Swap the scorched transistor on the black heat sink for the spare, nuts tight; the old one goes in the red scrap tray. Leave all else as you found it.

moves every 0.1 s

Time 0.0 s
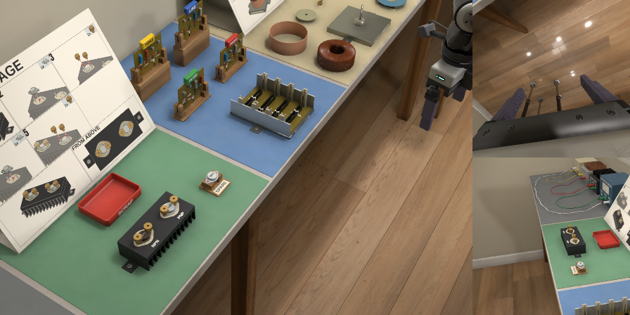C545 R603704483500600500571500571110e686663454

hold
B504501500
B515504500
B530508500
B544511500
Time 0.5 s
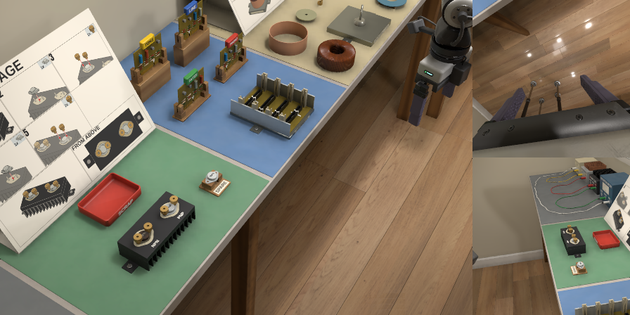C545 R596704487499600500571500571110e681663457

B553514500
B557515501
B556515501
B550513500
B540510500
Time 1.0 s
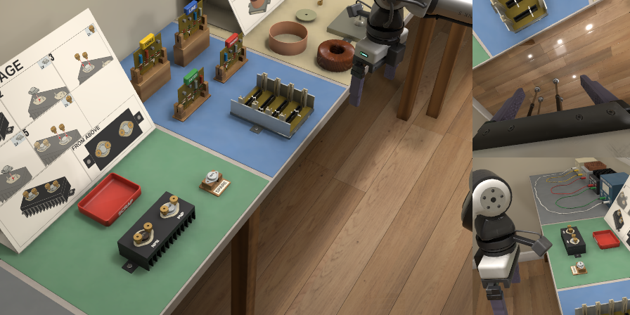C545 R569705502500600500571500571110e655663472

B527507500
B512503500
hold
hold
hold
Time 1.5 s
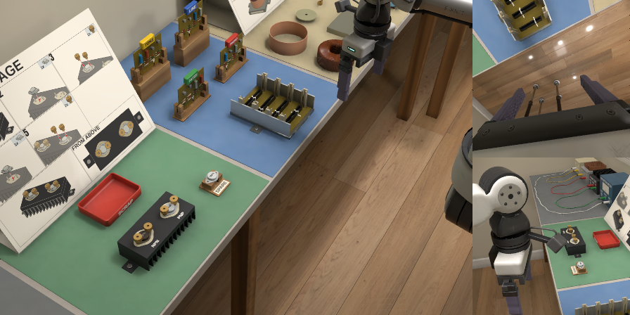C545 R566704504499600500571500571110e649663476

hold
hold
hold
R491500494500519500460
R481500487500539500460
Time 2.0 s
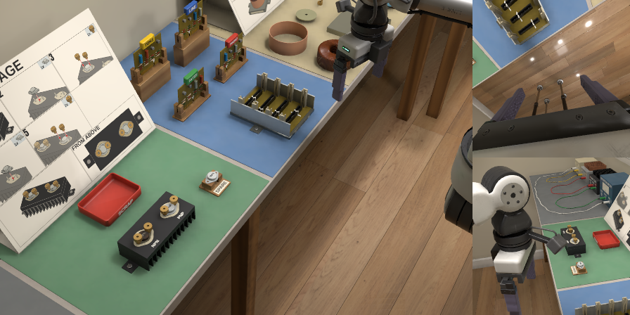C545 R563704503499600500582500557110e648663476

R472500480500547500460
R466500476500547500500
R460500472500547500460
R457500470500548500460
R455500468500548500460e460486514
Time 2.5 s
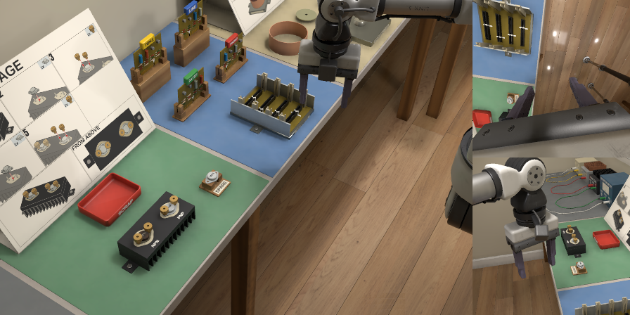C545 R543704489500600500596500474070e634650481

R456500468500548500460e457498517
R455500469500547501460e455499515
R455500469501547501460e453499513
R456499468501548500500e451498510
R456500468500548501500e449504509
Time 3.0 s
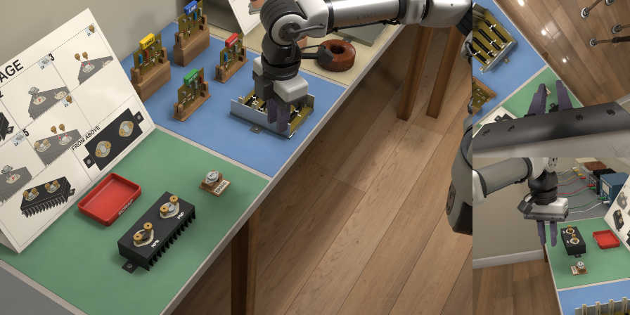C545 R519704472501600500543500410020e610649488

R455500469500548501500e450500504
R455501469500548501500e448503502
R456501469500548500500e448499497
R456502468500548501500e448505496
R456504469501548501500e449502491
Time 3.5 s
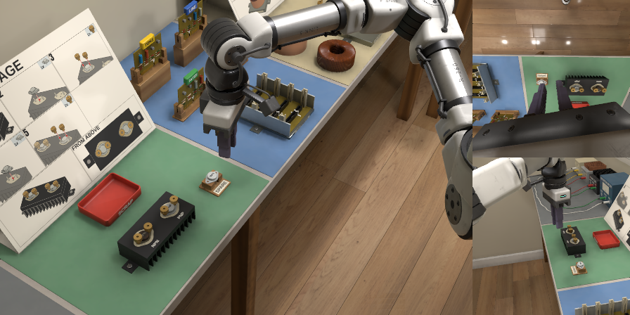C545 R495705456500600500458500409020e582650488

R456505469500547501500e450499487
R456507469500547501500e450504485
R456509469500548500500e451506483
R457514470500548500500e453503479
R459517471501548501500
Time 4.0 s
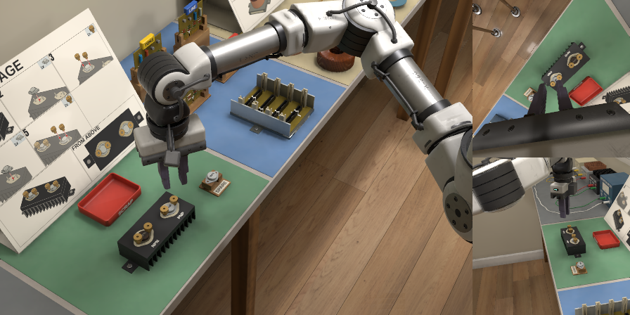C545 R472710440501600500404501473020e555651480

R467522476501548501500
R475525482500547501500
R484525490500547501500
R492521495500545500500
R497512498500529500500
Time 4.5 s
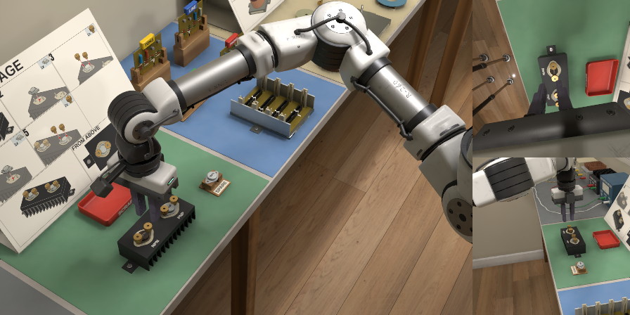C545 R462722433501600500415501553020e543652472

hold
hold
hold
hold
R499504503500501500500
R497508505500503500500
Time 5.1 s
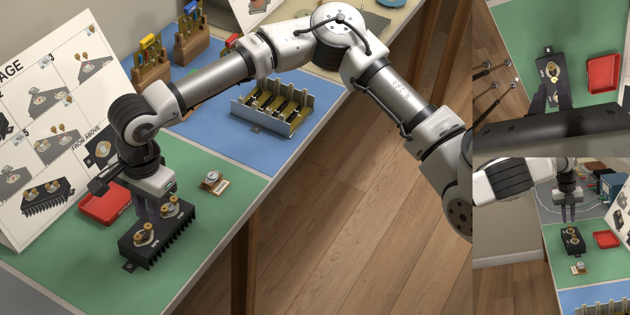C545 R462724434500600500418500557020e542652472

R497513505500503500500
R498515503500503501500
R499514502500503501500
R500511501500503500500
R500509500
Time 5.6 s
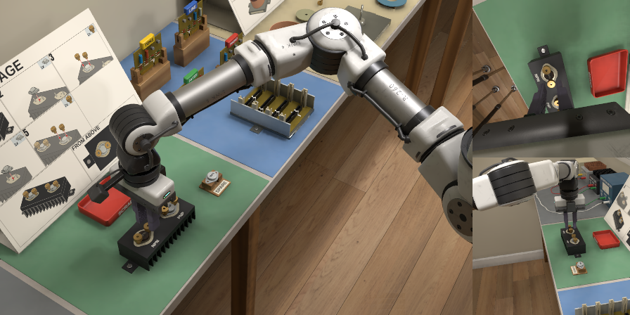C545 R461730435500600500421500561020e541655472

R500508500
R500507500
R500505500
R500503500
R500502500500500500480
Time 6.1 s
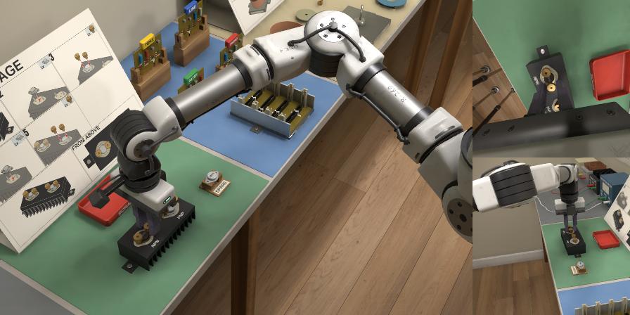C545 R461733435500600500421500561020e541656472

hold
hold
hold
R500499500500496500500
R500499500500477500500
